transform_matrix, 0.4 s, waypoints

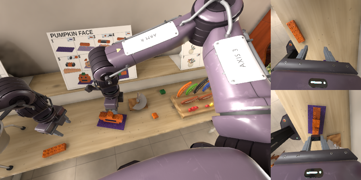R 413 -27 149, 0 -1 -100, 94 -34 0, 30. L 431 236 89, 0 0 -100, 88 -47 1, 56. Base. Camera 128 -24 606, 61 -22 -76, -34 -94 0
right matrix: 0.339 0.941 -0.003 0.413 0.941 -0.339 -0.006 -0.027 -0.007 -0.001 -1.000 0.149; gripper: 0.030
left matrix: 0.471 0.882 0.004 0.431 0.882 -0.471 -0.004 0.236 -0.002 0.005 -1.000 0.089; gripper: 0.056
base: 0.000 0.000 0.000

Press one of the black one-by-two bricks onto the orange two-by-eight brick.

right matrix: 0.473 0.881 -0.001 0.416 0.881 -0.473 -0.006 -0.019 -0.005 0.002 -1.000 0.097; gripper: 0.001
left matrix: 0.471 0.882 0.003 0.431 0.882 -0.471 -0.002 0.236 0.000 0.004 -1.000 0.089
